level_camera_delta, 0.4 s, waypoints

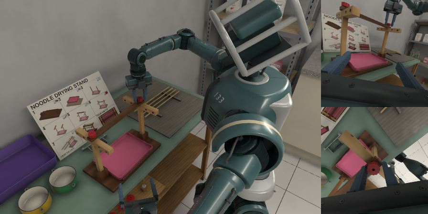R -101 655 936, 0 100 0, 92 0 39, 37. L -101 809 577, -23 -12 97, 97 3 23, 110. Base. Camera 932, -1 60 80, 100 1 0

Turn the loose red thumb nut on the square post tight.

R499500500500387499500 L500500500500500500500 B500500500
